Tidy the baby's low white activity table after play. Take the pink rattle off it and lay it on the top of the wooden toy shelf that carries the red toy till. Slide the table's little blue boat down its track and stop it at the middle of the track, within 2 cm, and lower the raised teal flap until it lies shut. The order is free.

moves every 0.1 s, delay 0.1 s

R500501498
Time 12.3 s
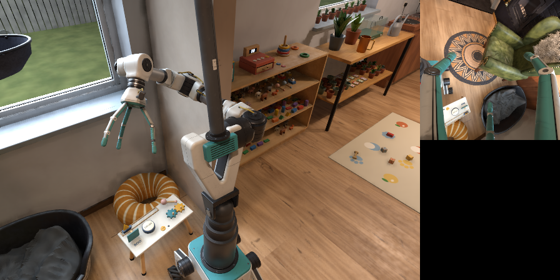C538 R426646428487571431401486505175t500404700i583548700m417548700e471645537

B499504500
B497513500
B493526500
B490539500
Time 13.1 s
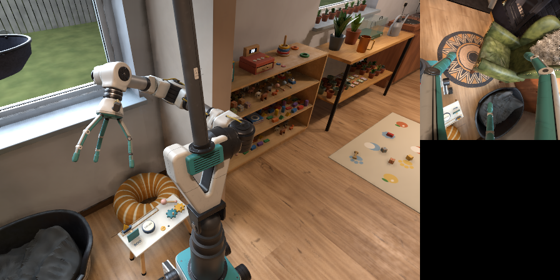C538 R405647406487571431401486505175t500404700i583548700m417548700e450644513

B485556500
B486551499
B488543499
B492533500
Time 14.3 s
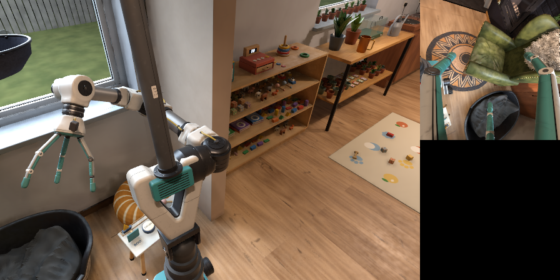C538 R387646386486571431401486505175t500404700i583548700m417548700e432645494

R500525510494505497500t500512500i490494500m510494500
R501539517490508495500t500512500i490494500m510494500
R501551522487510493500t500511500i491495500m509495500
R503560527484510491500t500511500i490495500m510495500
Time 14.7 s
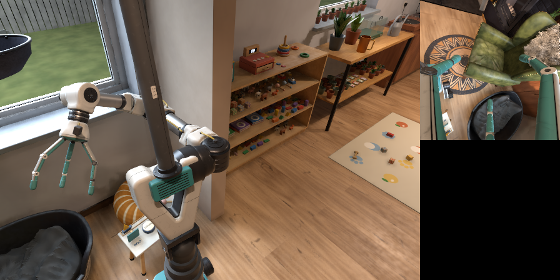C538 R387656390484565425401491514150t500419700i571541700m429541700e438659501

R504566531482511490500t500511500i491495500m509495500
R504568533481511489500t500511500i491495500m509495500
R504568533481511489500t500511500i491494500m509494500e578595515
R504568533480511489500t500511500i491494500m509494500e582589506
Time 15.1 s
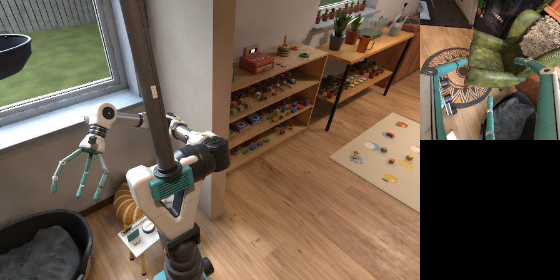C538 R388676401480549415404507526121t500434700i558534700m442534700e456689508

R506568532480511488500t500511500i490494500m510494500
R507568532480511488500t500511500i490495500m510495500
R508567531480512488500t500511500i490495500m510495500
R509566530480513488500t500512500i490494500m510494500
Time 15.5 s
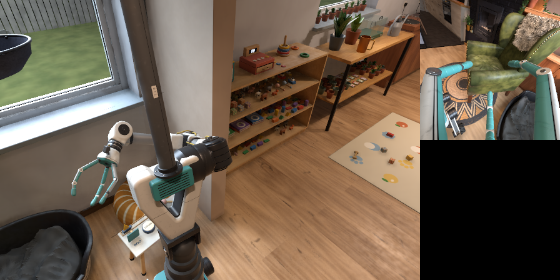C538 R390696411475532409410526534092t500449700i546527700m454527700e480714505

R510565530480514488500t500512500i490494500m510494500
R511563530481515488500t500512500i490494500m510494500
R511561530481516488500t500512500i489494500m511494500e576531469
R511559530482518487500t500513500i489494500m511494500
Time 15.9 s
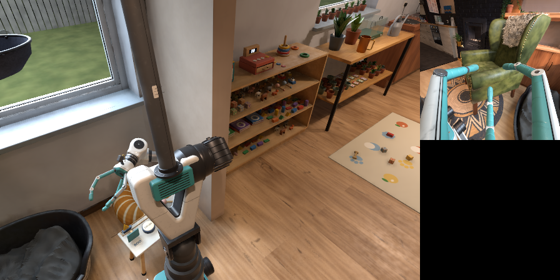C538 R393715422462514408420546540061t500466700i533519700m467519700e504729495

R510558531482519487500t500506500i489494500m511494500
R509555532483520487500t500506500i495497500m505497500
R508553532483520487500t500501500
R506551532484521486500t500507498i494496498m506496498
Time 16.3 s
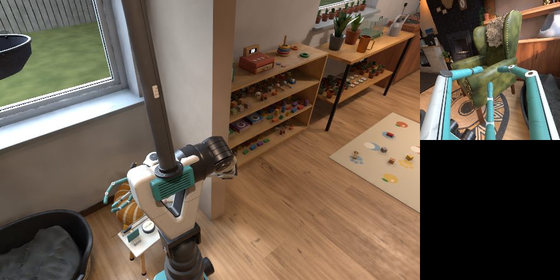C538 R395732433445503417438564544040t500475700i523514700m477514700e523734485

R505549533485521485500t500501500i498498500m502498500
R503547533485521485500t500504499i496497499m504497499
R502546533485522484500t500498501i501501501m499501501e530502477
R500546532485522484500e526502478
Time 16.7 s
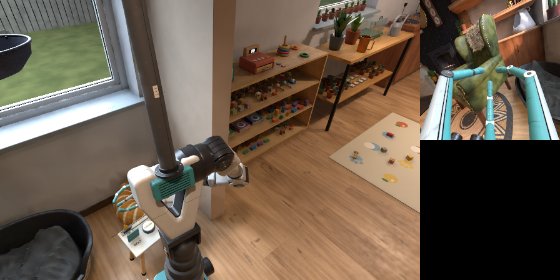C538 R395747445427500432460581543032t500478699i520511699m480511699e535736475

R499545531485522483500
R497545529485522483500
R496545528485522483500
R494545525485522483500
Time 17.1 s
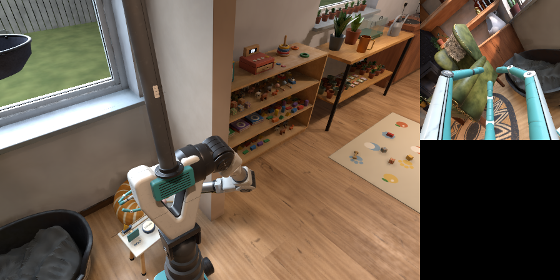C538 R394762457413505451486593534035t500476700i521512700m479512700e541737469

R493544524485522483500
R491545521485522483500
R490545519485522483500
R489547516486522483500
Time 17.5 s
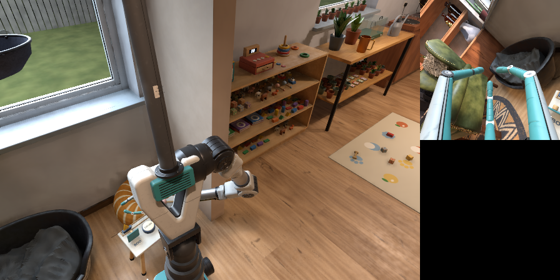C538 R390777466405515471510598518035t500476700i521512700m479512700e542740462

R488547515486523482500
R487548513487523482500
R486548512488524482500
R485548511489524483500
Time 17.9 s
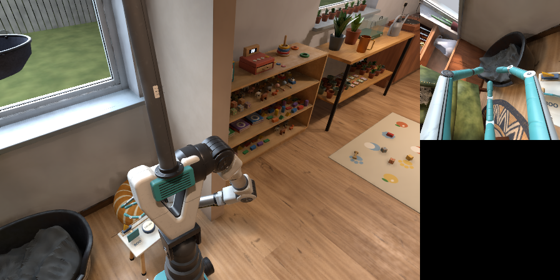C538 R386794472405531492531595497035t500476700i521512700m479512700e538743459

R484548511491525482500
R483547512492525482500e468510504
R483547514494525481500e462510506
R483545515496524479500e456509508
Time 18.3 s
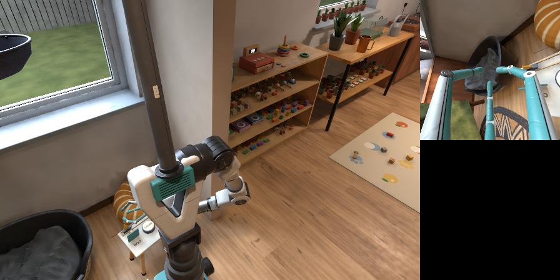C538 R381810478413548513545586477035t500476700i521512700m479512700e528747459

R483543517497523478500
R484538518498521477500
R485534517498518476500
R487527514497515477500
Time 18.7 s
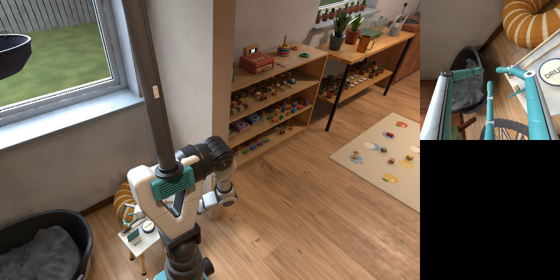C538 R377825486433568530556573461035t500476700i521512700m479512700e512749460

R488521511497512478500
R491515506497508482500
R493510502497505486500
R497506500498503491500
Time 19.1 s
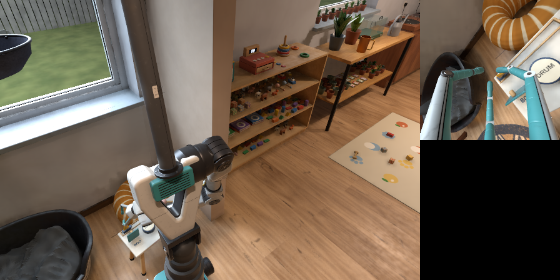C538 R375831489452581534565559453035t500476700i521512700m479512700e497749462

hold
hold
hold
hold
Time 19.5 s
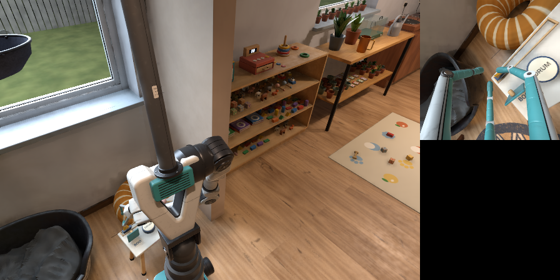C538 R375832489455583533567556451035t500476700i521512700m479512700e495749462

hold
hold
R500501499
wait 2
R504512498t500506500i495497500m505497500
R509523498
R515534496t500506500i495497500m505497500
R518537494499500500500t500506500i495497500m505497500
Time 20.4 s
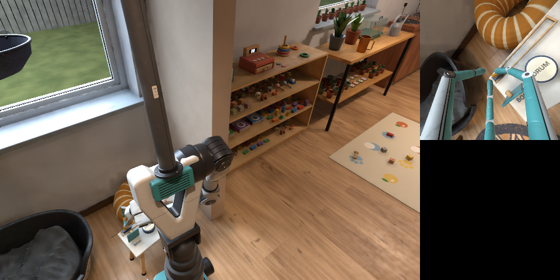C538 R377838488456583533567556451024t500482700i516509700m484509700e495749461

R523530487t500506500i495497500m505497500
R527521480t500506500i495497500m505497500
R529511474t500506500i495497500m505497500
R529506470t500506500i495497500m505497500
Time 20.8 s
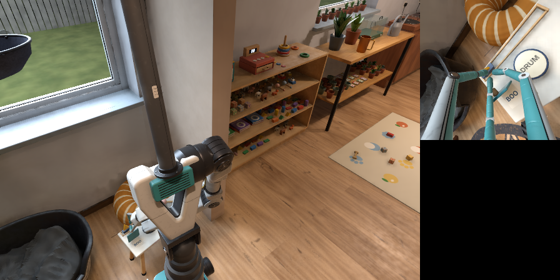C538 R385845483455583532567555450007t500490700i509506700m492503699e501751457

R530506470t500506500i495497500m504499501
R529507470t500505500i495497500m504499501
R527511472t500503499i497498499m503498499
R524516475t500507498i493496497m508495497
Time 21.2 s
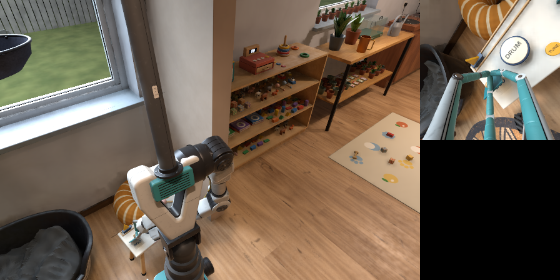C538 R395848474456584532567555450000t500495700i506503700m495503701e509752453

R520519479i492495497
R516520484t500507498
R512519489
R508517491i493496497
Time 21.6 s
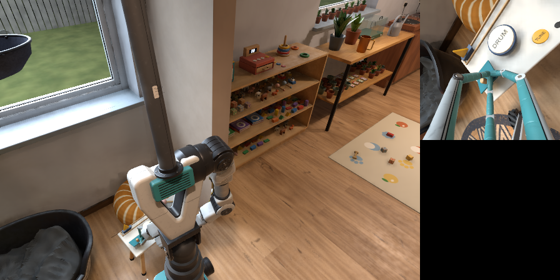C538 R400854468455583533567555450000t500495700i505503700m495503700e512753449

R506515493
R504513495
R503511497
R502509498
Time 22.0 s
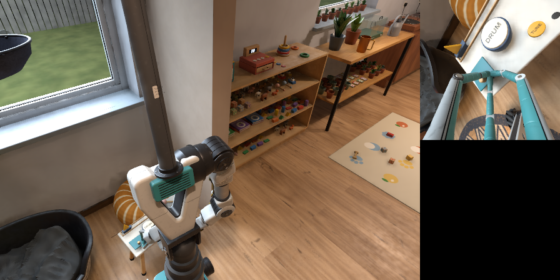C538 R402858466455583533567555450000t500495700i505503700m495503700e512753447

R501508498t500506498i494496497m507496497
R500507498
R501507499
R501505499
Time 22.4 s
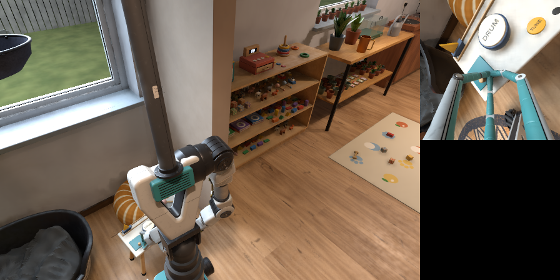C538 R402860466455583532567555450000t500495700i505503700m495503700e511753446

R501505499t500505497
hold
R500504500m506498498
hold
hold
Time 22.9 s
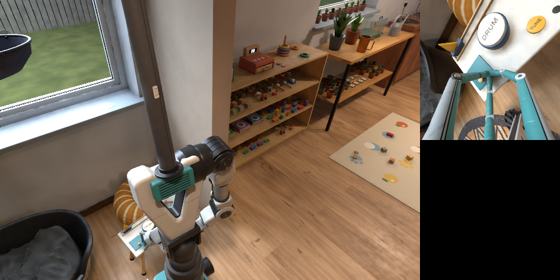C538 R402860466455583532567555450000t500494700i505502699m496502699e511753446

R499492502t500506498
R496481504
R481475506501502500500
R464477507501505500500
R447486508502507500500
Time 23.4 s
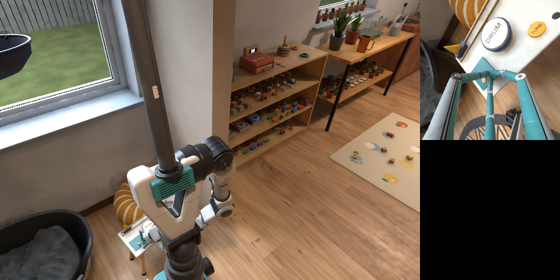C538 R400855467456583533566555450000t500495699i505503700m495503700e509753447

R439494509502508500500
R435500509501509501500
R434503510501509501500
R441505514501507501500
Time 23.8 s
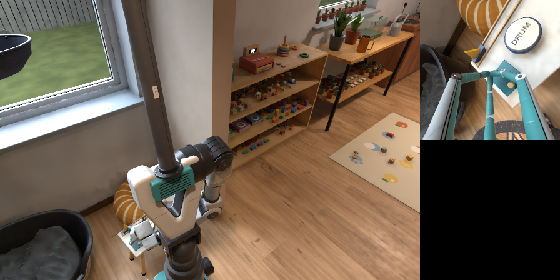C538 R380853471458582538561557445000t500495699i505503700m495503700e488753443

R453507518501505501500
R472508524
R490507527500501500500
R506505528t500505498m506498497
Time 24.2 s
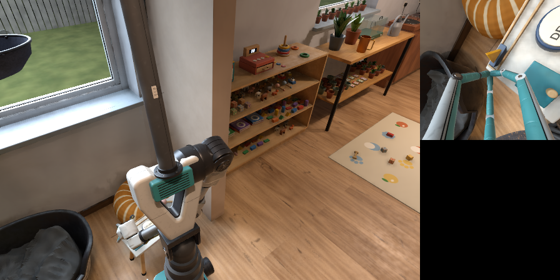C538 R366855478460582542557558442000t500495699i505503700m495503700e472749443

R516502526
R522501525i494497498
R524500524
R524500523m506497498
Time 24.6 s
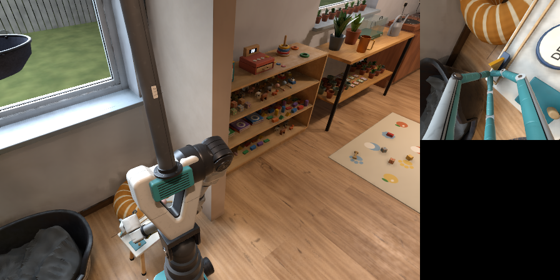C538 R371855486460582541558557442000t500495699i505503700m495504699e478750448

R524500523
R523500522
R521501520
R518501517
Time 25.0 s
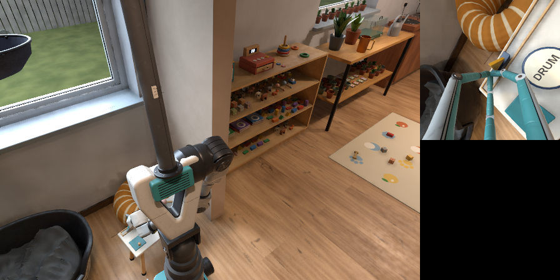C538 R379855494460582541558557442000t500495699i505503700m495504700e486751453

R514500514
R509500509
R505500504
hold
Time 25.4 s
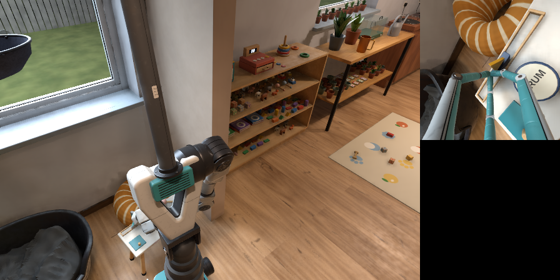C538 R383855498460582541558557442000t500495699i505503700m495504700e489751455

hold
hold
R499490497t500504499i495497498
R497478495t500493500i504503500m496503500
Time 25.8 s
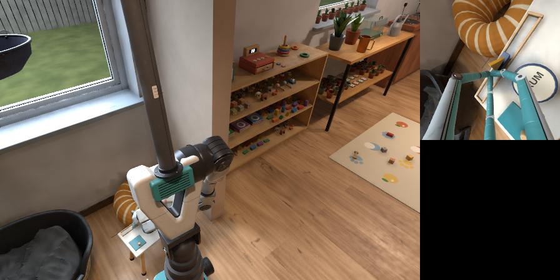C538 R383855498460582541558557442000t500495699i505503700m495504700e490751455

R494463492t500474501i522513501m478513501
R495455493500501500500t500461500i533519500m467520500
R505457501500506500500t500469500i528516500m472516500e517500506
R516465513500512500500i514508499m486508499
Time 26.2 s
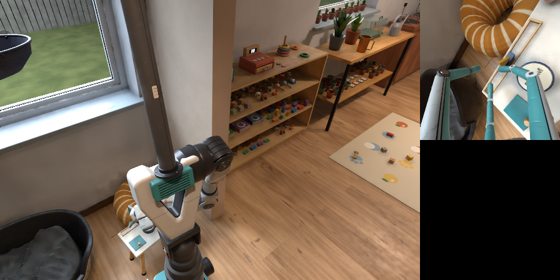C538 R382842497460582542556558441071t500457700i535521700m465522700e495751457

R528479524500518501500t500497500
R534490532500521501500m499500500
R537499534500523501500
R537504534500524501500i500499500
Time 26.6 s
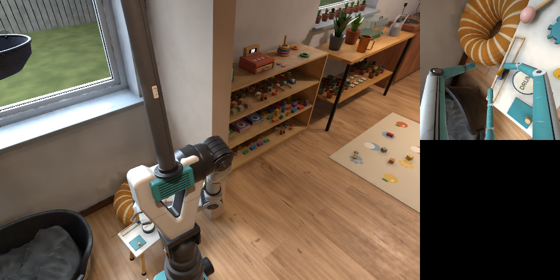C538 R393837507469582549542558430079t500454700i539523700m461524700e500751456

R534508531500524501500t500501500m501499500
R532510529500524501500
R530512526500523501500
R529513525500523501500
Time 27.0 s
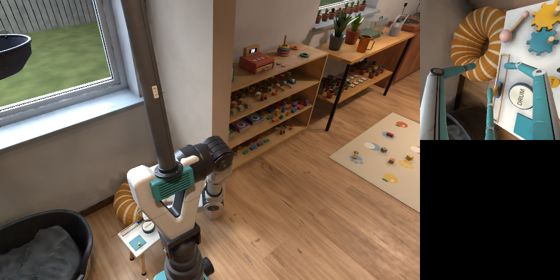C538 R404839517482582555521558421078t500455700i539523700m461523700e500752454

R530514525500524501500
R529514525500524501500
R527513524500523501500
R526512523500521500500
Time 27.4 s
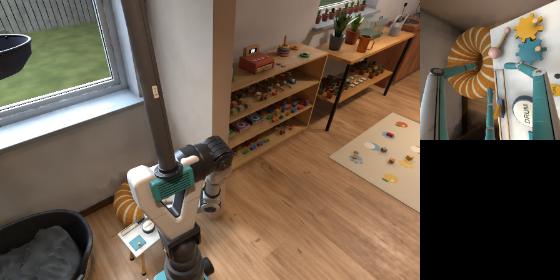C538 R415844525496582557499557418078t500455700i539523700m461523700e497752453

R522510519500518500500
R516508513500513500500
R510505508500508500500
hold
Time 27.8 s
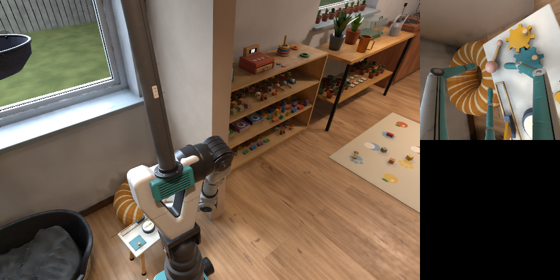C538 R422847531505582557485557419078t500455700i539523700m461523700e494752454

R502500501
hold
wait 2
R500508504t500505500i496497500m504497500
R500517509
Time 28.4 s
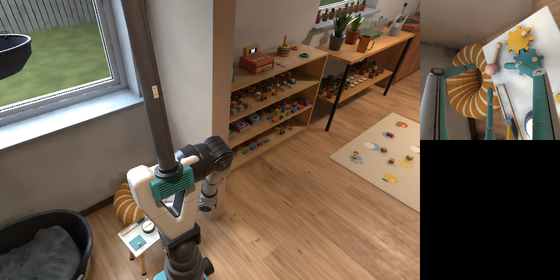C538 R422847531506582557484557419077t500455700i539523700m461523700e493752454

R501524513t500505500i495498500m504497500
R501526514t500505500i495498500m505497500
R501525513500500501500t500505500i495498500m505497500
R501522512t500505500i495497500m505497500
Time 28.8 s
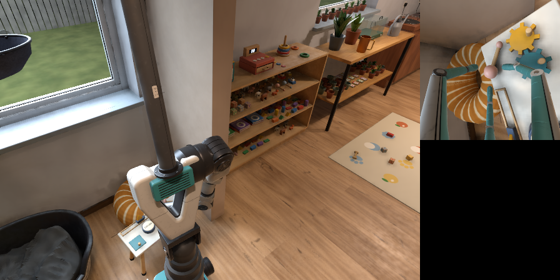C538 R422854535506582557484557420063t500462700i533519700m468519700e487750456

R501515508t500505500i495497500m505497500
Rt500505500i495497500m505497500
Rt500506500i495497500m505497500
Rt500506500i495497500m505497500
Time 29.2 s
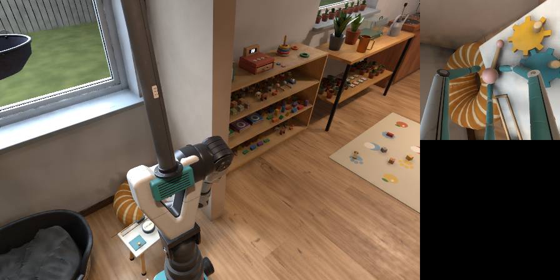C538 R422859538506582557483557420049t500469700i527516700m474515700e484749458

Rt500506500i495497500m505497500
Rt500506500i495497500m505497500
Rt500506500i495497500m505497500
Rt500503499i496497499m505497499
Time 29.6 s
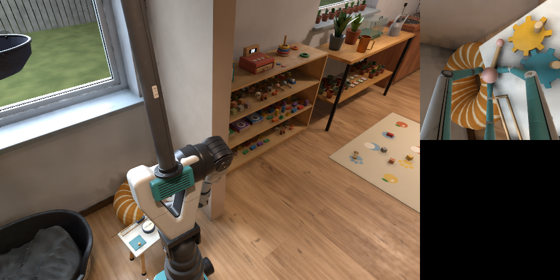C538 R422859538505582557483557420037t500476700i522513700m478512701e484749458

Rt500508497i489493496m511494496
Rt500513495i483490493m518490493
Rt500515495i481489493m519489493
Rt500514496
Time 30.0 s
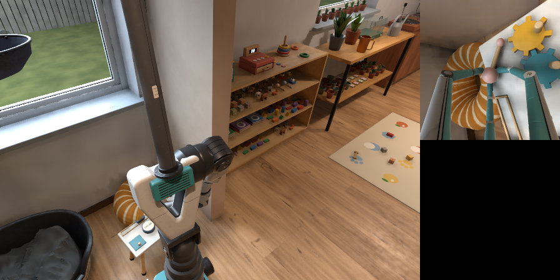C538 R422859538505582557483557419034t500477699i521513699m480512700e484749458

hold
Ri482489494
hold
hold
R500499499
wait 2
R500497499501500500500
R499492500e492491502
R499484501e491482502
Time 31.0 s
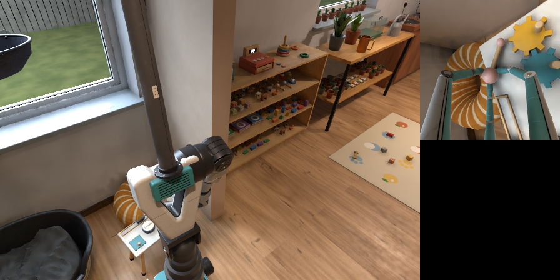C538 R422859538505582557483557420034t500477699i521513699m480512700e484749457

R498475502e489473501
R499469500e491469500
R500466499e494468499
R500469498500500500500e491467499
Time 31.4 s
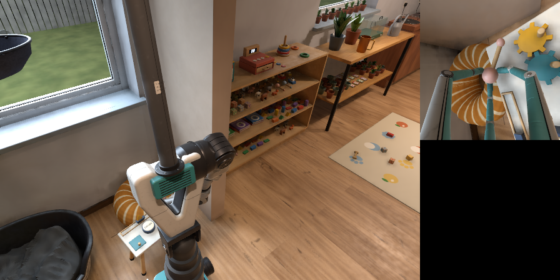C538 R422849539505581558483558420034t500477699i521513699m480512700e483741457

R500471498e489466499
R500473498e488465499
R501474498e487465499
R501473498e488465499
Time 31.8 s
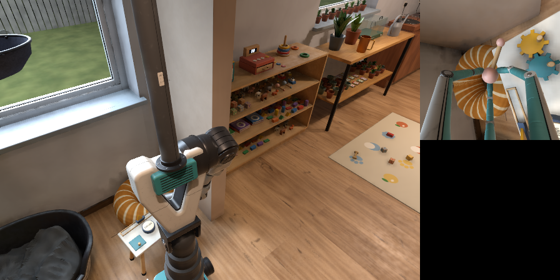C538 R421840539505581558483558420034t500477699i521513699m480512700e482731455

R502473498e488465500
R501473498e487465500
R502474497e486465500
R501474497e485464499
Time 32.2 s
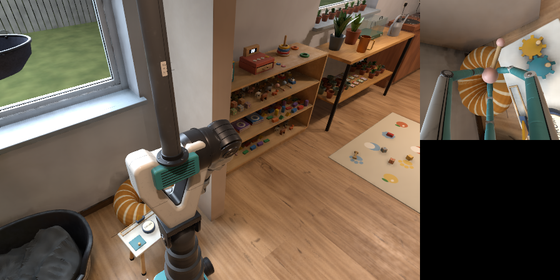C538 R422832539505581558483558420034t500477699i521513699m480512700e480721454

R502473497e486464499
R502473497e485463500
R502473497e485463500
R502473496t500512497i482488493e484463500
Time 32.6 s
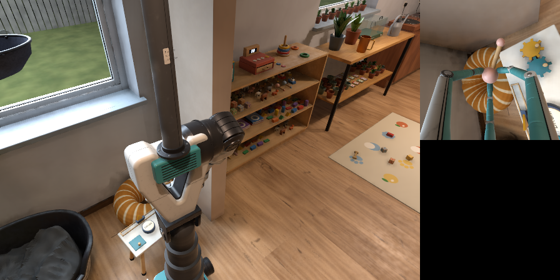C538 R422823539505581558483558420034t500477699i521513699m480512700e479710453

R502476497499500499500e477460499
R502482496e471461499
R502489497e474471501
Rt500509498i488492496m513493495e482483502
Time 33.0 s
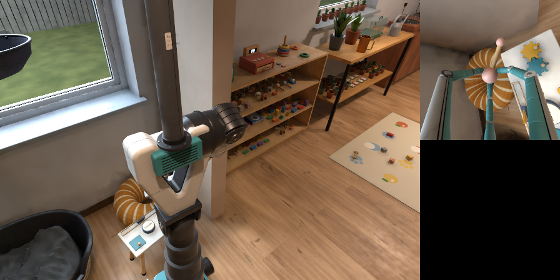C538 R422817538506582557483557420034t500477699i520512699m480511700e473700452

hold
hold
Rt500509498i487492496m513493496
hold
hold
